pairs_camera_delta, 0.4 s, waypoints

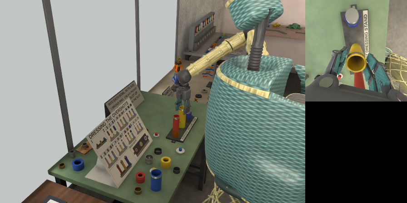R 194 50 1849, 1 88 47, 68 34 -65, 54. Base. Camera 1064, 0 -88 -47

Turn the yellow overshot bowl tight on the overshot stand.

position x=+0 y=-1 z=+0 rotation rx=+0.0 ry=-18.9 rz=-10.1 | base forward=+0 left=+0 turn_left=+0.0
